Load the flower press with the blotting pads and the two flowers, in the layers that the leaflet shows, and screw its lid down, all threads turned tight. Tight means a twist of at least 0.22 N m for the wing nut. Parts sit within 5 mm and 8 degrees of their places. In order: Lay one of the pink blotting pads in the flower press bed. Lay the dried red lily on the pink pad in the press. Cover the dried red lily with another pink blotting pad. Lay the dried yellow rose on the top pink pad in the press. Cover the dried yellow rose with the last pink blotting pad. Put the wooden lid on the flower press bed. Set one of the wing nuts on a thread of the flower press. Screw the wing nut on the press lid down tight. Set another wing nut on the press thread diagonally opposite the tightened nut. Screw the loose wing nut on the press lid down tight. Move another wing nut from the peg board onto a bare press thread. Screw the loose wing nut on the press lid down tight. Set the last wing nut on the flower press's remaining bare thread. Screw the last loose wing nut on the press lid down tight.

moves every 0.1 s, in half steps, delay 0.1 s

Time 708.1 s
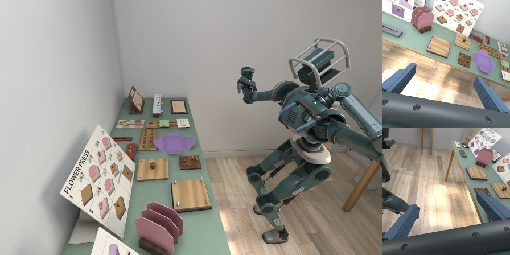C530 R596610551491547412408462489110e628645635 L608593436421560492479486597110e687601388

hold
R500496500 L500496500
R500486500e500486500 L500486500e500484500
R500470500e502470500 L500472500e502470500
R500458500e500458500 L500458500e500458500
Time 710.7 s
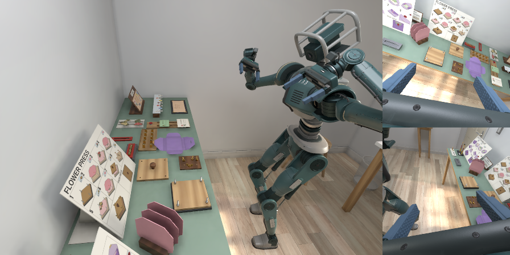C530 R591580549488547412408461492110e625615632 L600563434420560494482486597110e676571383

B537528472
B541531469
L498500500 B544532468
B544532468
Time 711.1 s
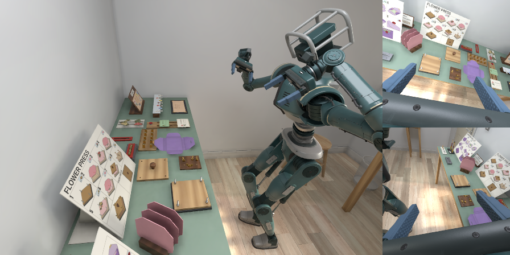C530 R576580544480547414408461500110e618615623 L574563428420560501491486599110e646571371

B542531469
B539528471
B534525475
B527521480
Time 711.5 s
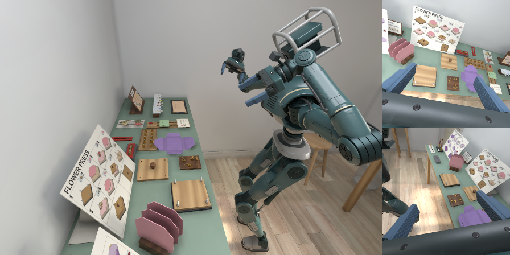C530 R561580540473547416408462509110e610615615 L548563425421560509500486599110e615570361

B520515485
B512509491
hold
hold
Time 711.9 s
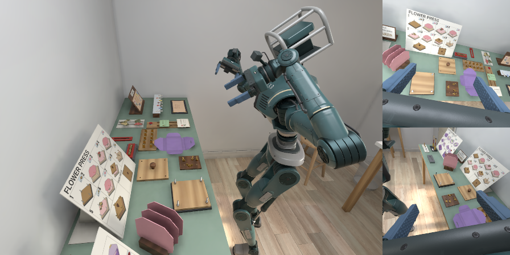C530 R556580539470547417408462511110e607615613 L539563424421561511503486599110e604570359

L480494501502506498460 B500500500
L449494504506512497460
L421498502509516495460e463506503
L409498501509520493460e480492501
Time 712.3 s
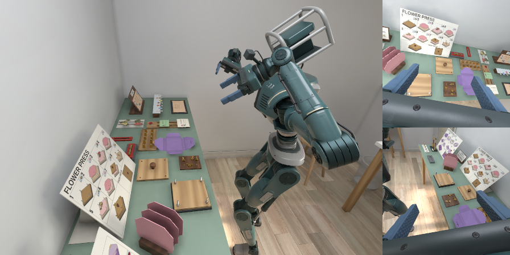C530 R556580539470547417408462511110e607615613 L530562425424562520511482598092e599572359

L408508492509524493460e479498503
L411522483509526493460e473514503
L421542472507528493460e494510499
L435558460503526494461
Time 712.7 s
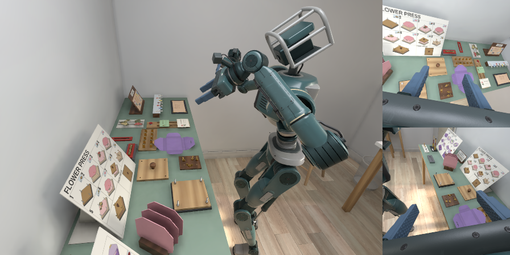C530 R556580539470547417408462511110e607615613 L511567422434565538528474592056e595573360

L454568450500520496500
L469576446497518496500
L479582441495514495500
L485584442493512495500
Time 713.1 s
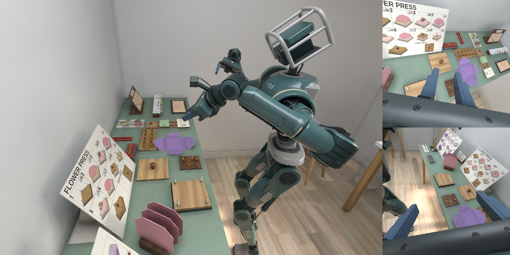C530 R556580539470547417408462511110e607615613 L502584411443568547540474588026e601570359

L491584440489510495500
L494584439487508494500
L496584439487506492500
L496586439487504492500
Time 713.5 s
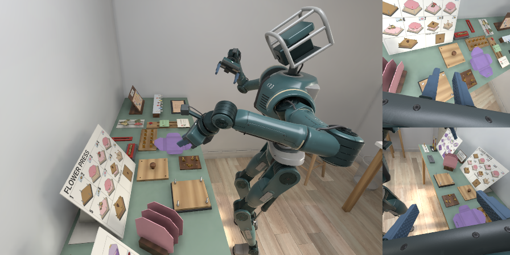C530 R556580539470547417408462511110e607615613 L501603397449574544545479587026e602569359

L494586439485502494500
L492584438483500494500
L490584436481500492500
L488582436479498491500
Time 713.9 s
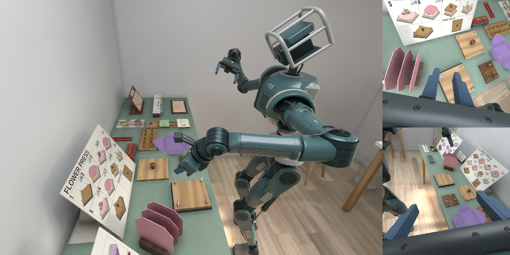C530 R556580539470547417408462511110e607615613 L499622383454581535545488588026e599571359

L485576440479496491500
L483568445481496492500
L485552458485496494500
L490534470488496497500
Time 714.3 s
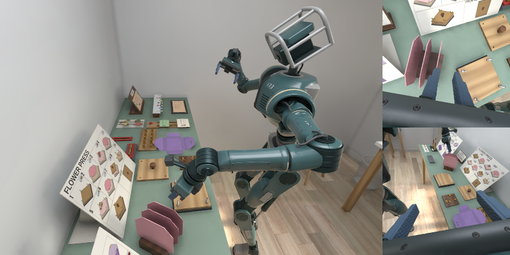C530 R556580539470547417408462511110e607615613 L495637372458588522542497590026e593576360

L494516485
L499504496
L500500500498500500500
hold
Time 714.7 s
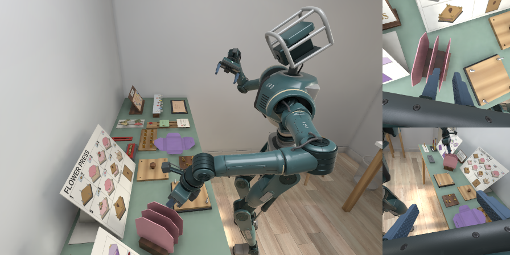C530 R556580539470547417408462511110e607615613 L494639370458589519542500591026e591577360

hold
L492520503
L483540506
L479548507
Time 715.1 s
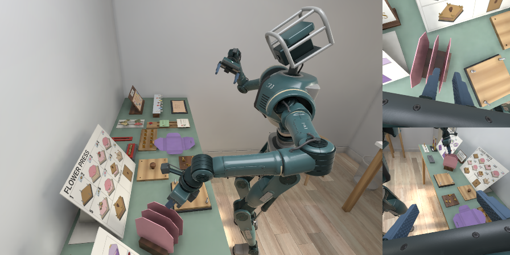C530 R556580539470547417408461511110e607615613 L493642370458589519542500591026e591578360

L479546509
L483540508
L487532506
L492518503
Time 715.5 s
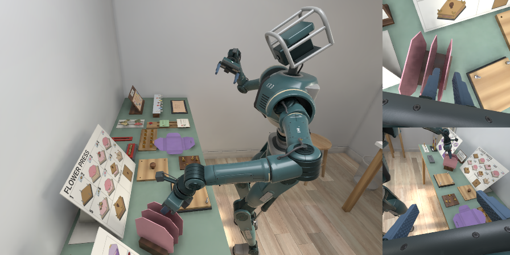C530 R556580539470547417408462511110e607615613 L488652372458589519542500591026e585585362

hold
hold
L500498500500500500474
hold
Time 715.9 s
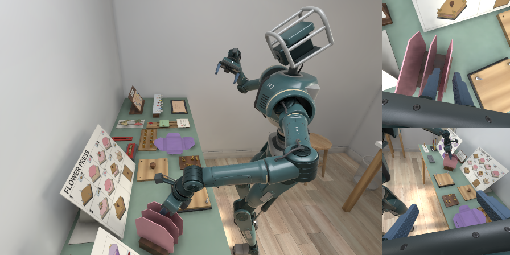C530 R556580539470547417408462511110e607615613 L488653372458589519542500591023e584586362

hold
hold
hold
hold
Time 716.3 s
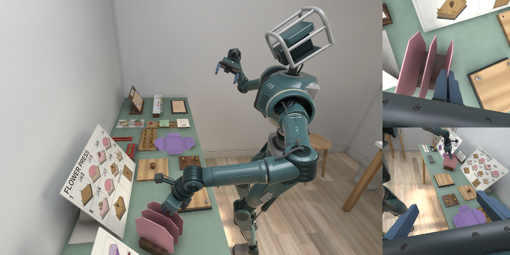C530 R556580539470547417408462511110e607615613 L488653372458589519542500591001e584586362

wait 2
L500476500
L498450502502498500500
L487436508506496499500
L471440521512492498500
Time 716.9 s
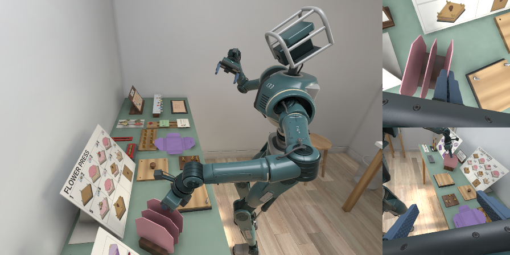C530 R556580539470547417408462511110e607615613 L488645372458589520541499591001e584585362

L457460535521486497500
L452482544527480495500
L460492547529480496500
L476494547529480496500
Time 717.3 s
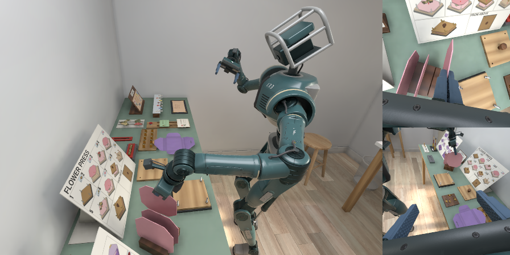C530 R556580539470547417408462511110e607615613 L478638381458586530530482594001e576591365

L494494546529480496500
L506498545529480498500
L521500545529480498500
L533502542531480498500
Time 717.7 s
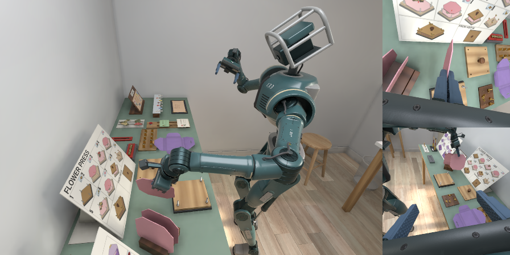C530 R556580539470547417408462511110e607615613 L478637391455579541515461591001e579590364

L543506540530482500500
L552512539530484500500
L560516538532486500500
L566520535532486500500
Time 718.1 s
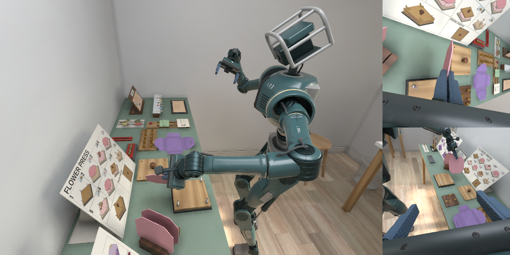C530 R556580539470547417408462511110e607615613 L488639400450569552502440580001e589579360

L573528529532486498500
L574534523534488498500
L568538517532490500500
L561540512530492502500
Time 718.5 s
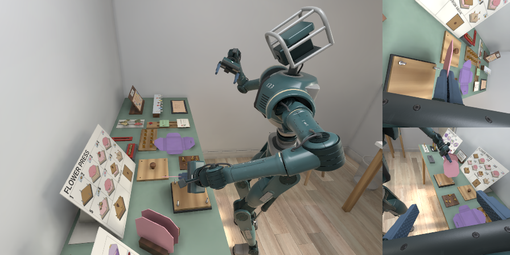C530 R556580539470547417408462511110e607615613 L504646406445555562493422563001e597573359

L545534508524494501500
L532526504516496502500
L516514502508498501500
L504504500
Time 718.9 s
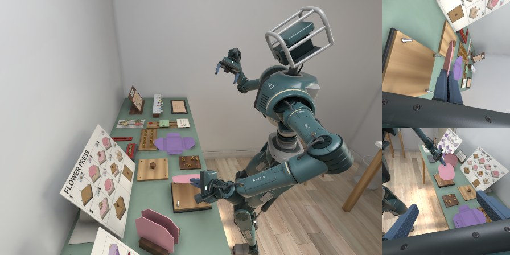C530 R556580539470547417408462511110e607615613 L513652407441545567491414550001e599575359

hold
hold
L500518502500502498500
L500534502502504498500
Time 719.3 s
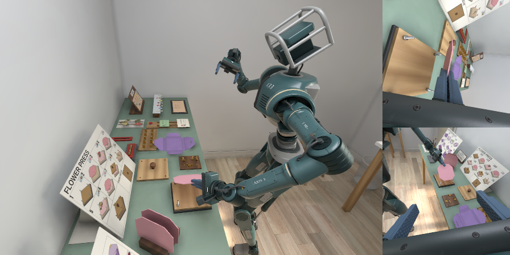C530 R556580539470547417408462511110e607615613 L514654407442545568491413549001e598576359

L498542502504504499500
L496542503502502498500
L498534504
L500524502
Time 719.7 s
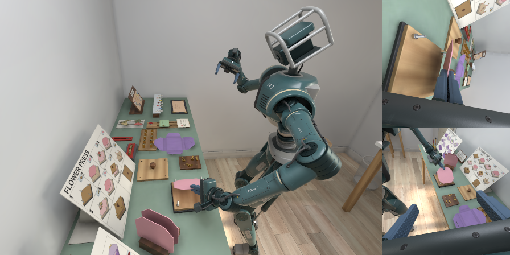C530 R556580539470547417408462511110e607615613 L513663408444544570491413548001e592581359

hold
L500504500500500500540
L500500502500500500540
L500500502500500500540
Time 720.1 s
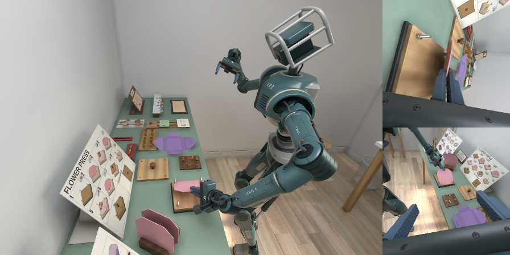C530 R556580539470547417408462511110e607615613 L513664408444544570491413548009e591582360

L500500500500500500540
L500500498500500500540
L500500500500500500540
L500500500500500500540
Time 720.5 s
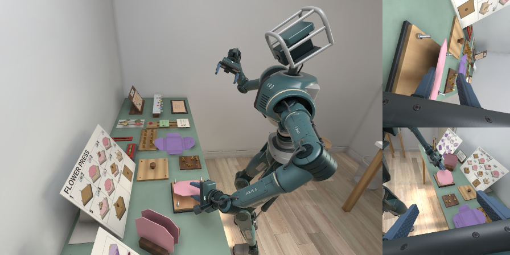C530 R556580539470547417408462511110e607615613 L513664408444544570491413548049e591582360

hold
hold
hold
hold
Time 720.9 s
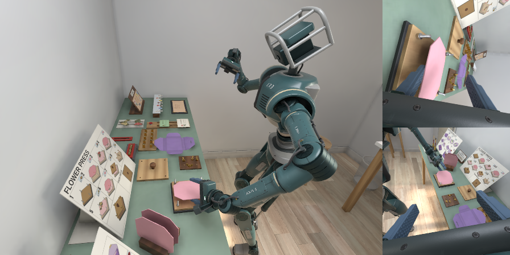C530 R556580539470547417408462511110e607615613 L513664408444544570491413548081e591582360

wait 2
L500508498496500500500
L501516494490500497500
L501518492486500496500
L501518490486500498500
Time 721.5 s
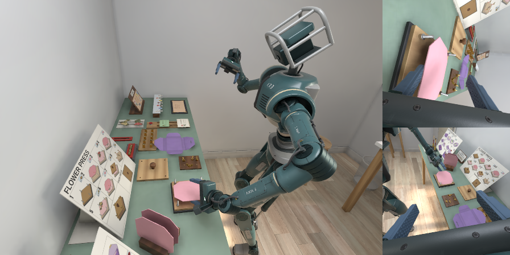C530 R556580539470547417408462511110e607615613 L513666407444548568490415552081e591582360

L504516486488500499500
L504512484488500499500
L503504478488500499500
L503494476486500496500
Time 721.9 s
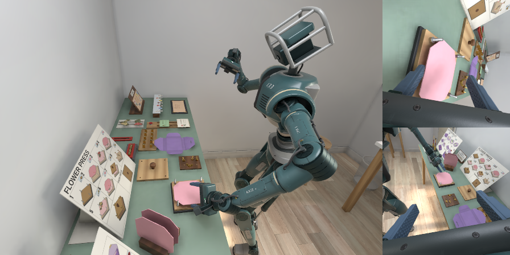C530 R556580539470547417408462511110e607615613 L514670404445555563489421560081e592581360

L503484476486500496500
L504480480488500499500
L503486490
L500494498498500500500
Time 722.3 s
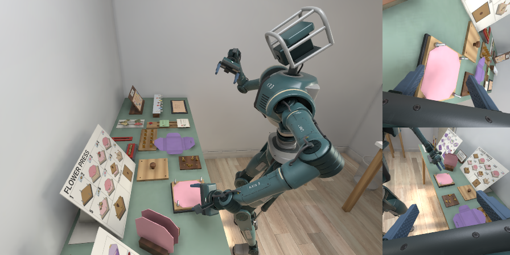C530 R556580539470547417408462511110e607615613 L514666399446561557488427567080e595577359

hold
hold
L480494496501494494487
L459486491504490486500
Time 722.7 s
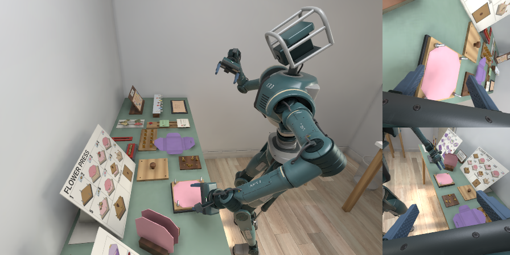C530 R556580539470547417408462511110e607615613 L514666399446562557487427567080e595577359

L443478489505484478500
L433474490503480474500
L431476489503476474500
L435480490503474472500
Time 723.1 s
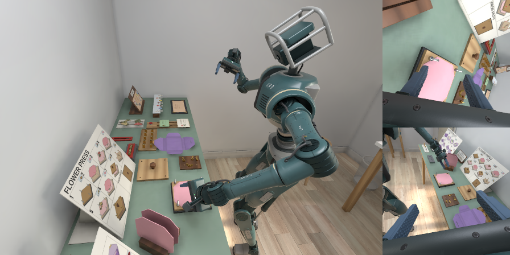C530 R556580539470547417408462511110e607615613 L501661397450569552467429563067e589581360

L441482491503472472500
L447486491503472474500
L452490496503472476500e462526513
L458492499503472476500
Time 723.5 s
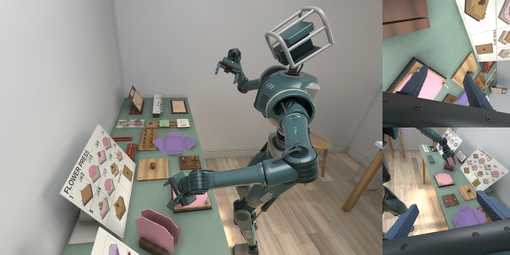C530 R556580539470547417408462511110e607615613 L489657395455577546445436553067e584587362

L462492501501472476500
L466496502501470476500
L469496504501470478500
L475500507501472478500
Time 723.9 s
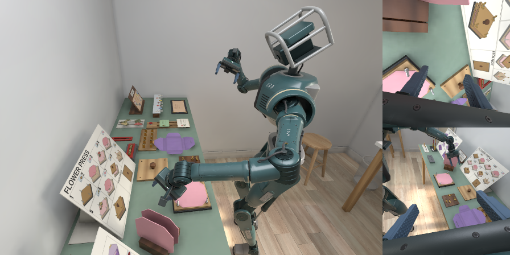C530 R556580539470547417408462511110e607615613 L479656396462585536422449537067e573593367

L479500509501472480500
L483500510501470480500
L487502510499470480500
L490504513499470480500
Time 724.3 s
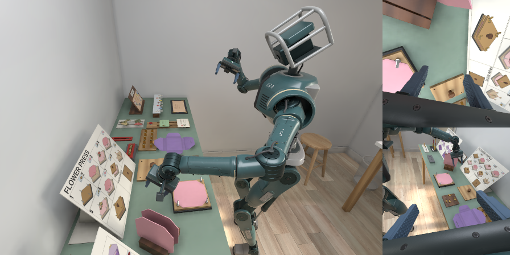C530 R556580539470547417408462511110e607615613 L475656397468590530410461520067e567594371

L494506515498468482500
L496506516498468482500
L500506516496470481500
L504510517496470483500
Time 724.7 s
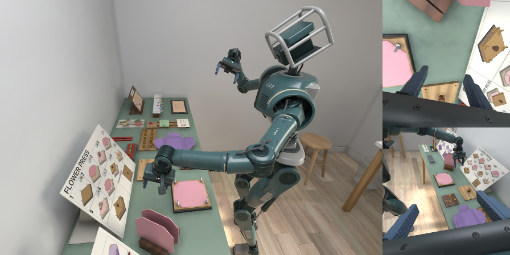C530 R556580539470547417408462511110e607615613 L474657401477595521403477496067e560596376

L506512517496468483500
L510514519496468483500
L511516522494468485500
L514518520494470485500
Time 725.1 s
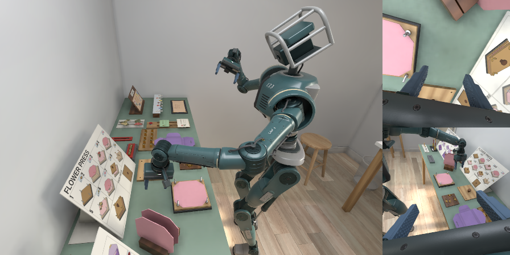C530 R556580539470547417408462511110e607615613 L475659404484598514404488476067e557596379

L517522522494470485500
L520526521492468485500
L521526523492470487500
L522524519493472489500
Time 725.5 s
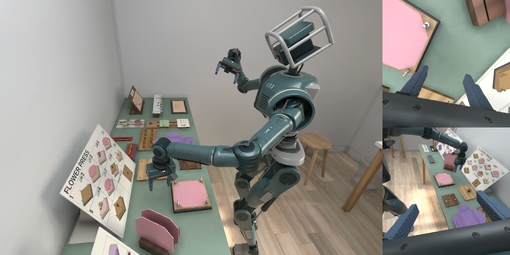C530 R556580539470547417408462511110e607615613 L479665409494600504413497451067e553599383

L516520516495478491500
L511514511497486494500
L507508507499494496500
hold
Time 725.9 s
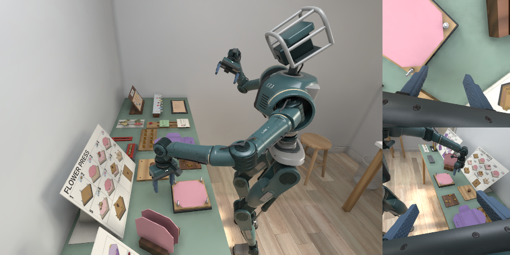C530 R556580539470547417408462511110e607615613 L483669412500600500421500439067e552600385

L500500500500500500500
hold
hold
B504498496
B512493490
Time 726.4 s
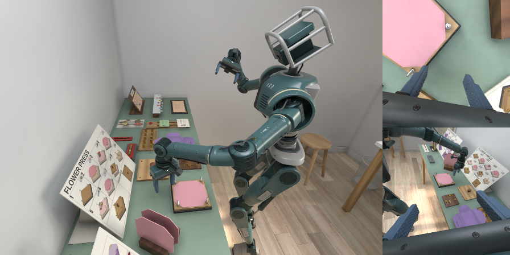C530 R556580540470547417408461512110e607615613 L482669413500600500420500439067e551600386

B521487483
B528482476
B535478469
L500500500 B541474464
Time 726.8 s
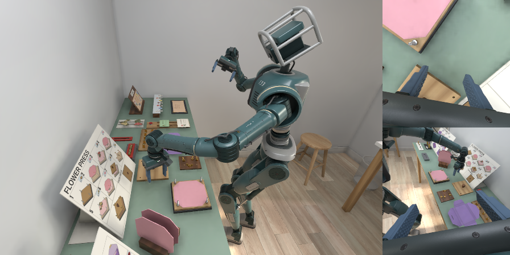C530 R551580552465547419409462517110e606615621 L470669430500600500417500444067e540600396

B546471459
B550468456
B554465453
B555464451
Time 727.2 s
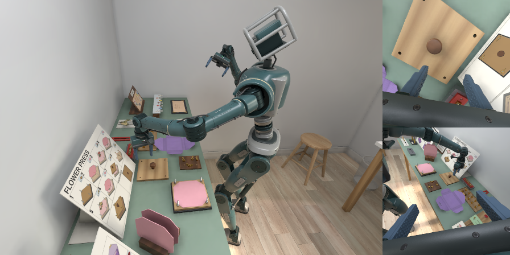C530 R541580584453547425413461530110e607615646 L443669476500600500410500457067e505600435

B556463450
B556463450
B554465452
B551467455
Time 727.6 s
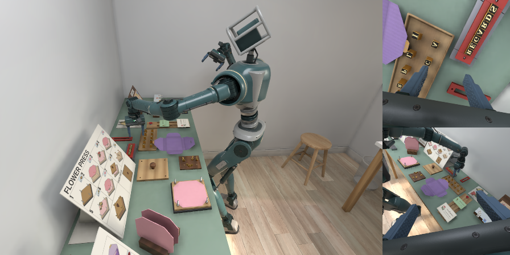C530 R537580620442547433418462543110e611615670 L423669527500600500404500471067e478600477

B547469458
B542473462
B536477468
B530481474
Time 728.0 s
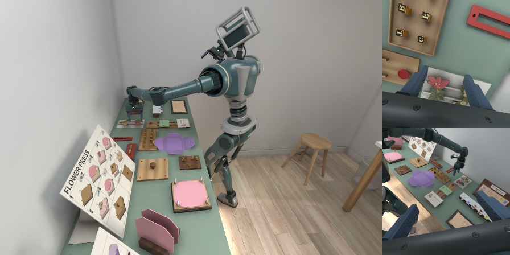C530 R537580647435547440424462553110e617615687 L414669568500600500401500483067e462600512

B523486480
B515491487
B506496494
hold
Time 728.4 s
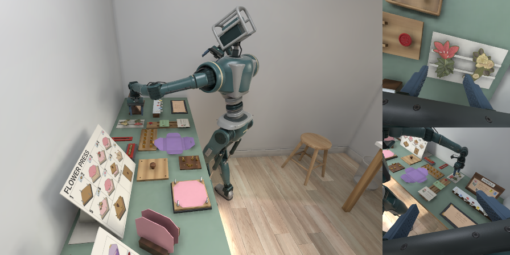C530 R538580657432547443427462556110e619615694 L411669584500600499401500487067e457600525

hold
hold
hold
hold
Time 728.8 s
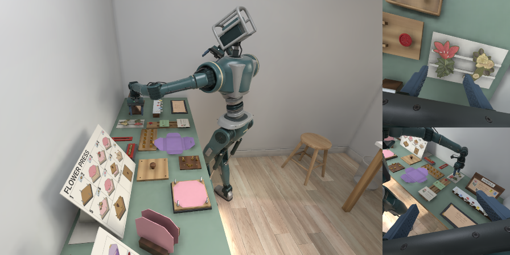C530 R539580656432547443427462556110e619615694 L412669583500600500401500487067e458600525

hold
L502514498
L502530496
L503540494
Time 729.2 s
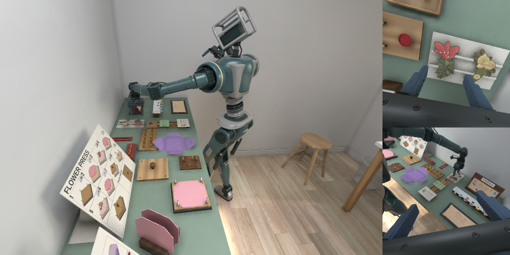C530 R539580656432547443427462556110e619615694 L412672583500600500401500487067e458601525

L503542494
L503536494
L502526496
L502514498
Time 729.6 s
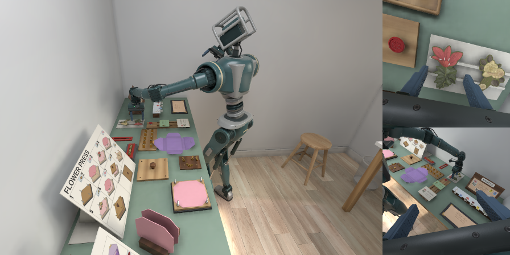C530 R539580656432547443427462556110e619615694 L412680582500600500401500487067e458604526

hold
hold
hold
L500506500
L500514500
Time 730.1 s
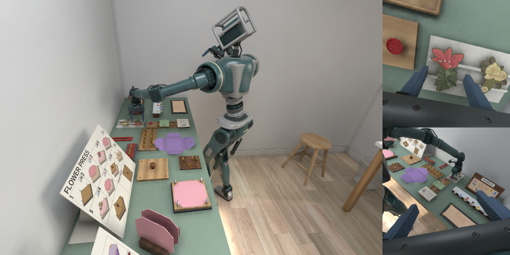C530 R539580656432547443427462556110e619615694 L413680582500600500401500487067e459604526

L500518500
L500516500
hold
L500502500
